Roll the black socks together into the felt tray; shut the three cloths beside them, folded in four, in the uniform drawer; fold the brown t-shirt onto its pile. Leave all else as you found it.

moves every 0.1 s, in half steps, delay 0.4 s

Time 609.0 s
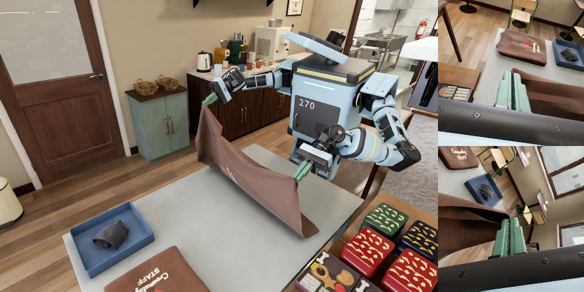C531 R484601508430538440455411496002e523611612 L566631412433548443435500576002e676630445

Re481526483 Le485530481
Re483526483 Le483530481
R500498500e483528481 Le481532483
Re485526481 L500496500e481530485
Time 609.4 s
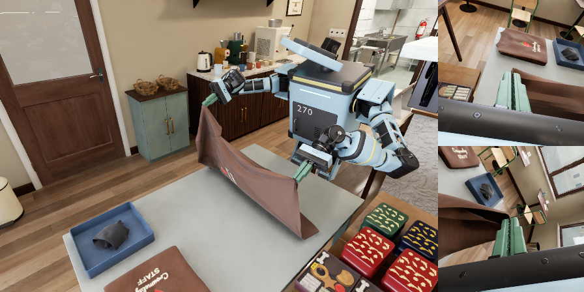C531 R484600508430538439455411496002e519616609 L566630412433547442435500576002e674635441

R500496500e487524481 Le481528487
Re489524481 L498498500e481528487
Re491524481 L498500500e481528489
R500500498e493522481 L500500500e483526491
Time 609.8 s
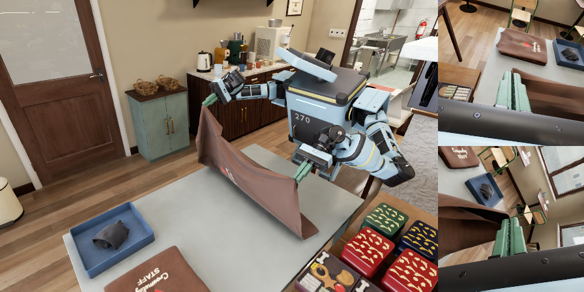C531 R484600508430538439455411496002e516621606 L566629412433547442434500576002e671641438

Re493518483 Le485522491
Re495518486 L500500498e485522491
R500500500e497516488 L500502498e486518493
R500500500e499512490 Le490512495
